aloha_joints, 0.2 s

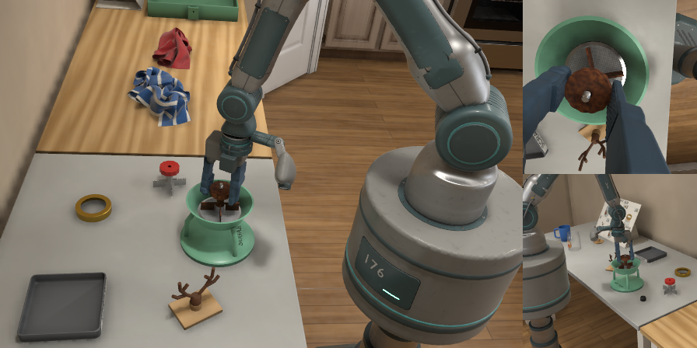R joints 54 37 126 0 16 -84, 280 -346 145, 0 0 -100, -50 87 -1, 48. Torso joints 274. Base. Camera 870 352 920, -55 -57 -61, -77 63 10
[0.947, 0.644, 2.202, 0.003, 0.286, -1.469, 0.54, 0.274, 0.000, 0.000, 0.000]

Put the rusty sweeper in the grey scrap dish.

[0.946, 0.609, 2.208, 0.003, 0.315, -1.470, 0.43, 0.274, 0.000, 0.000, 0.000]
